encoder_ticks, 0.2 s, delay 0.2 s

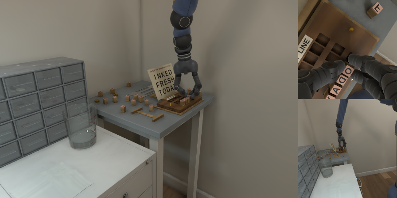R joints 15 126 -104 104 -16 16 -73, -93 -936 51, -20 -3 -98, -85 51 16, 6, tips 0 -15 177, 15 10 176, -15 16 178. Torso joints 677. Base. Camera 445 -89 409, -34 -87 -36, -93 37 -1
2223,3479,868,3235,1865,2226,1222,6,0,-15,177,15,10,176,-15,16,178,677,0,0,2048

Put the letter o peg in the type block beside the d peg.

2223,3479,868,3235,1865,2227,1222,11,0,-18,177,15,13,176,-15,20,178,677,0,0,2048
